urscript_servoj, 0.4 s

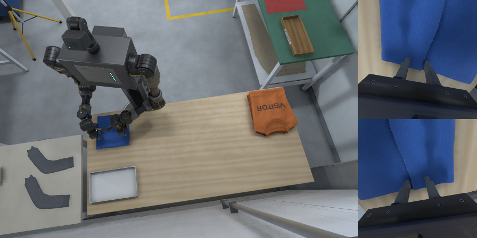R joints -9 1 -10 104 -21 -89 -74, 362 -174 33, 11 3 -99, 96 27 11, 38. L joints 3 5 -53 98 -8 -94 -14, 309 19 33, 10 3 -99, -96 -27 -10, 37. Torso joints 874. Base. Camera 666 566 1590, -31 -9 -95, -14 99 -5
servoj([-0.1485, 0.0209, -0.1779, 1.8196, -0.3707, -1.5595, -1.2971]) # right
rq_move(167) # right
servoj([0.0506, 0.0825, -0.9220, 1.7041, -0.1351, -1.6324, -0.2422]) # left
rq_move(168) # left
set_torso([0.874])
set_base([0.000, 0.000, 0.0000])

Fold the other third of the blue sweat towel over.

servoj([-0.1496, 0.0174, -0.1714, 1.8252, -0.3868, -1.5647, -1.2873]) # right
servoj([0.0494, 0.0813, -0.9157, 1.7084, -0.1511, -1.6360, -0.2329]) # left
set_torso([0.918])
set_base([0.000, 0.000, -0.0001])
